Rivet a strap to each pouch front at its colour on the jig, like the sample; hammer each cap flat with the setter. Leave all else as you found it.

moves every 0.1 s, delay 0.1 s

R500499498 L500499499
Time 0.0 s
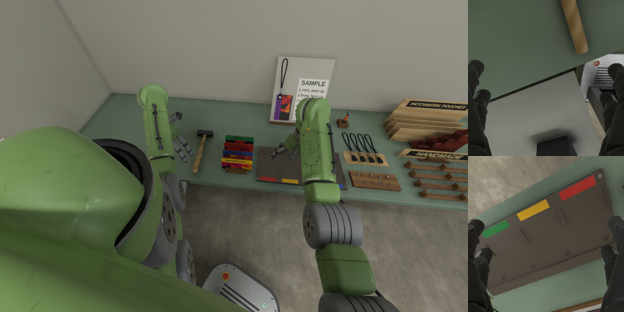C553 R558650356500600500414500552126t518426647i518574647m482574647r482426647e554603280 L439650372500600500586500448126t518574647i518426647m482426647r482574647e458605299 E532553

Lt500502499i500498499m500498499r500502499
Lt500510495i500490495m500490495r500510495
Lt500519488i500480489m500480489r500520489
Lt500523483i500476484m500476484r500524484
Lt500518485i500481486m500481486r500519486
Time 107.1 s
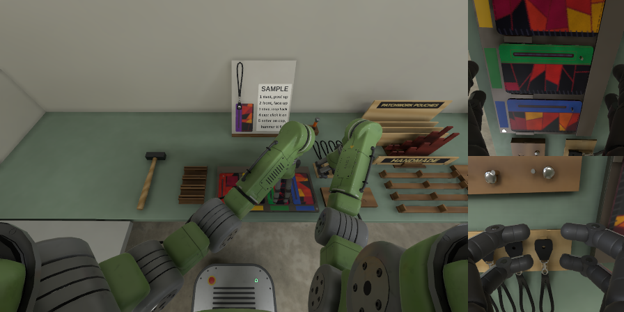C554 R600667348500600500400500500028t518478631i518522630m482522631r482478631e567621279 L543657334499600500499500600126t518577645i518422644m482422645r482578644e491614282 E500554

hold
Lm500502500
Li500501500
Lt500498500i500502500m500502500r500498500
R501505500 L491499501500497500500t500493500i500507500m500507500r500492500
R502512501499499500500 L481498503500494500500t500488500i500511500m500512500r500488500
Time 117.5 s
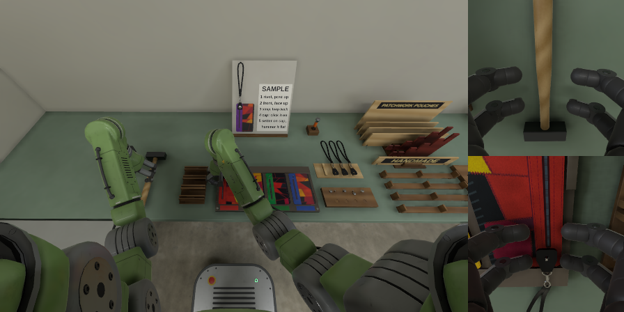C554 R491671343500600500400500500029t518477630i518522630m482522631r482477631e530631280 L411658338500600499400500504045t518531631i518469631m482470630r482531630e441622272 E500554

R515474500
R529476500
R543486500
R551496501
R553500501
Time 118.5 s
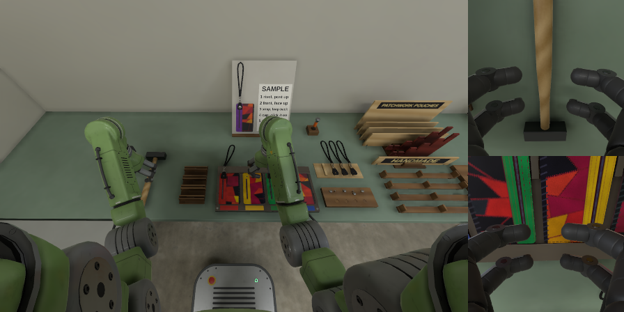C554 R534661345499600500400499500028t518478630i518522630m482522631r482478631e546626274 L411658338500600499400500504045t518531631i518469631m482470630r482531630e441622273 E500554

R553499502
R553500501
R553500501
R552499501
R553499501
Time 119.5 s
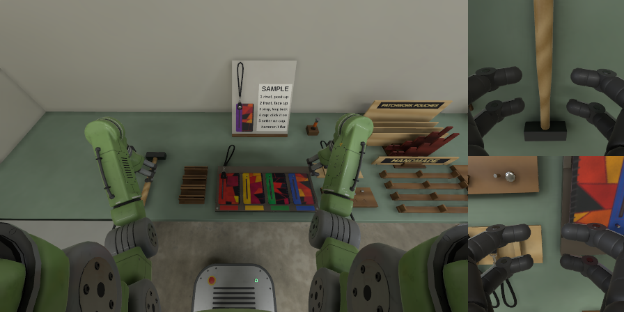C554 R595661347500600500400500500028t518478630i518522630m482522631r482478631e567622280 L411658338500600499400500504045t518531631i518469631m482470630r482531630e440622273 E500554

R547503501
R537507501
R521512500
R507513499
R501508499
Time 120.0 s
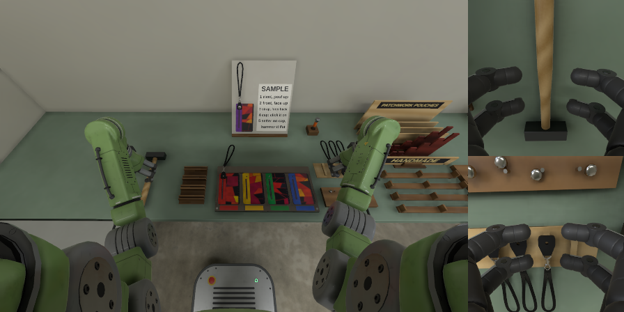C554 R611666348499600500400500500028t518478630i518522630m482522631r482478631e574621284 L411658338499600499400499504045t518531631i518469631m482470630r482531630e440622272 E500554

hold
hold
R499499499
hold
hold
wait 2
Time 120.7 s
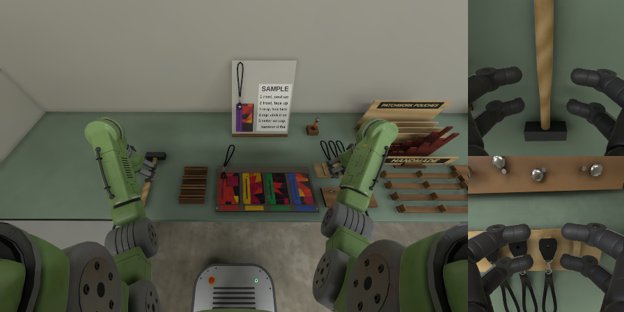C554 R612667348500600500400500500028t518478630i518522630m482522631r482478631e574623283 L411658338499600499400499504045t518531631i518469631m482470630r482531630e440622272 E500554

R499499499
R498499499
hold
R500499499
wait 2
R500505500
R500512501
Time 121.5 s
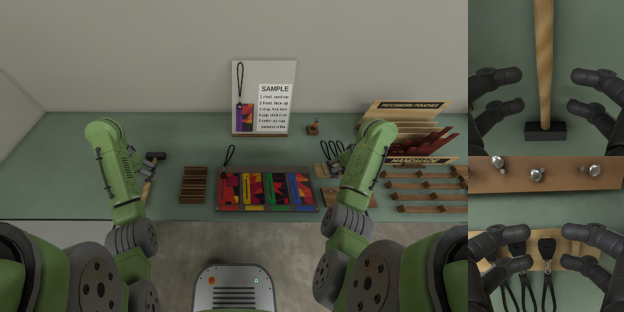C554 R611667348500600500400500500028t518478630i518522630m482522631r482478631e574623283 L411658338499600499400500504045t518531631i518469631m482470630r482531630e440622272 E500554

R499515500500499500500
R499513500
R499508499
hold
R500499499
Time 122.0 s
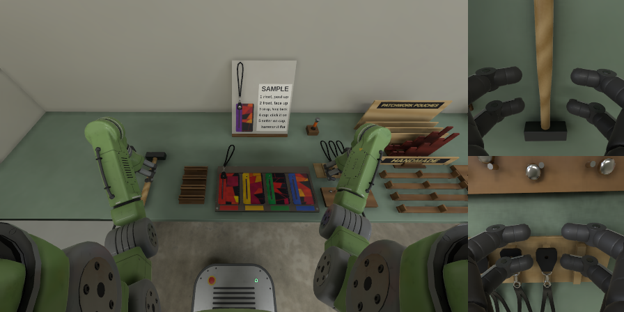C554 R611673349500600500400500500028t518478630i518522630m482522631r482478631e574625283 L411658338499600499400499504045t518531631i518469631m482470630r482531630e440622272 E500554

Ri500499500m500499500r500501500
Rt500504500i500496500m500495500r500505500
hold
Rt500504500i500496500m500495500r500505500
Rt500503500i500496500m500495500r500505500
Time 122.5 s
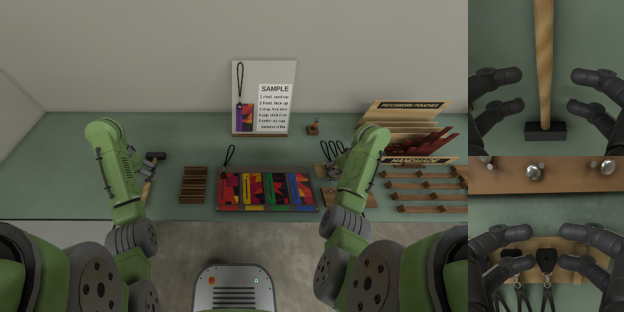C554 R611673349500600500400500500023t518481630i518520630m482519631r482481631e574625283 L411658338499600499400500504045t518531631i518469631m482470630r482531630e440622272 E500554

Ri500496500
Rt500503500i500496501m500499500r500501500
Rt500499499i500499499m500497498r500503498
Rt500500499i500497498m500494497r500506497
Rt500500499m500494497
Ri500497498m500493496r500507496
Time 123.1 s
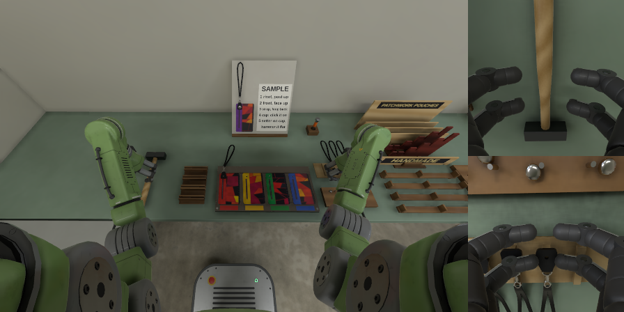C554 R611673349500600500400500500014t518484630i518514629m482517631r482484631e574625283 L411658338499600499400500504045t518531631i518469631m482470630r482531630e440622273 E500554

Rt500502499i500497499m500492496r500508496
Rt500502499i500497499m500491496r500509496
Rt500502499m500491495r500510495
hold
Ri500499499
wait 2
R500490501t500498501i500502501m500493497r500507497
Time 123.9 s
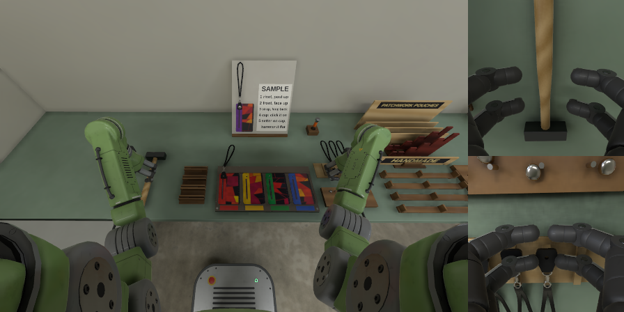C554 R611673349500600500400500500007t518487628i518510627m482517631r482484631e574625283 L411658338499600499400500504045t518531631i518469631m482470630r482531630e440622272 E500554

R500479504t500499500i500501501m500491496r500509496
R500467507t500500499i500500501r500509495
R499459509t500501499i500499499m500491495
R495454512t500501500i500499499r500510495
R488455512
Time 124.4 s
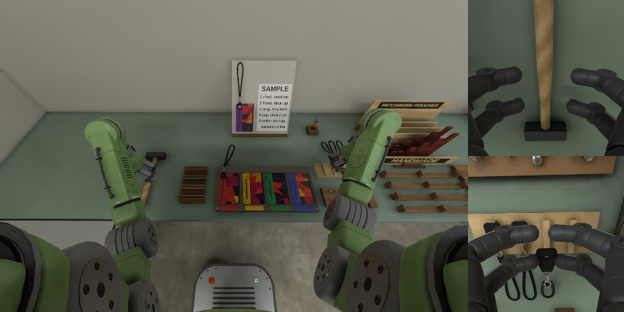C554 R611658353500600500400500500008t518487628i518510627m482517631r482484631e575619287 L411658338499600499400499504045t518531631i518469631m482470630r482531630e440622272 E500554

R475462512
R463473511
R454485508
R450494506
R449498506
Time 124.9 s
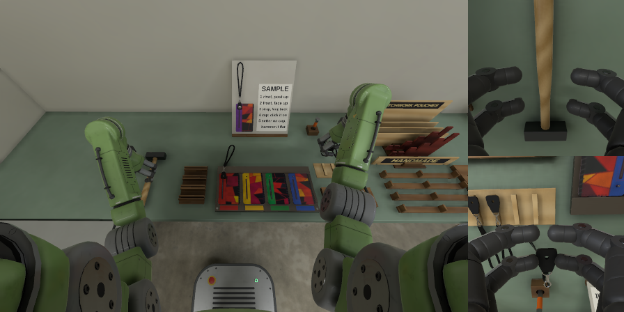C554 R593643359501600500400501500007t518487628i518510627m482517631r482484631e570608291 L411658338499600499400499504045t518531631i518469631m482470630r482531630e440622272 E500554

R449498506
R450498506
R450499506
R449498507
R450498506
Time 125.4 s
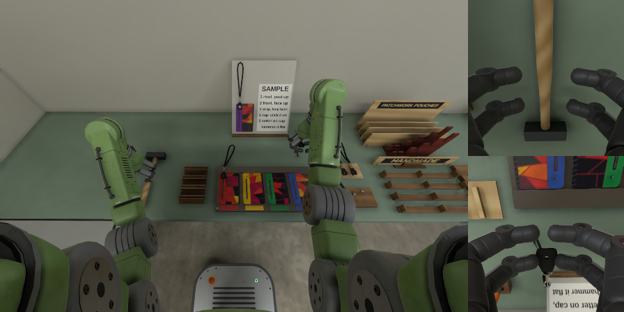C554 R565642362501600500400501500007t518487628i518510627m482517631r482484631e558608291 L411658338499600499400499504045t518531631i518469631m482470630r482531630e440622272 E500554

R450498506
R450498506
R450498506
R450498506
R450498506
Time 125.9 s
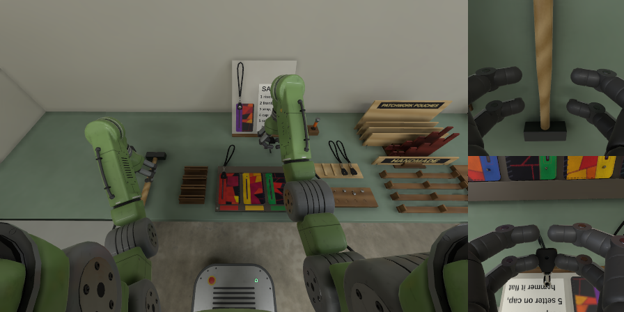C554 R537642366501600500400501500007t518487628i518510627m482517631r482484631e547607294 L411658338499600499400499504045t518531631i518469631m482470630r482531630e440622272 E500554

R450499505
R452501502
R456505496
R473515482
R492525468
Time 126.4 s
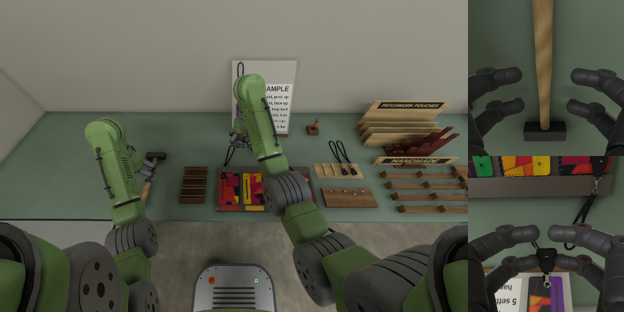C554 R511644367501600500400501500007t518487628i518510627m482517631r482484631e535608299 L412658338500600499400500504045t518531631i518469631m482470630r482531630e441622272 E500554

R505530460
R511529460
R511528463
R509526468
R506521479
